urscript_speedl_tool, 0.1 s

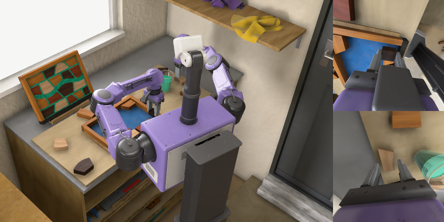R 154 1382 1921, 0 100 0, -68 0 -74, 50. L 5 1372 1581, 0 100 0, 75 0 -66, 38. Base. Camera 1457, 3 65 76, 100 -5 0

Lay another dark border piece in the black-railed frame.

speedl(in_tool([0.011, -0.006, 0.022, 0.00, 0.00, 0.00]), a=5) # right
rq_move(118) # right
speedl(in_tool([0.002, -0.002, 0.083, 0.00, 0.00, 0.00]), a=5) # left
rq_move(158) # left
set_base([0.000, 0.000, 0.00])
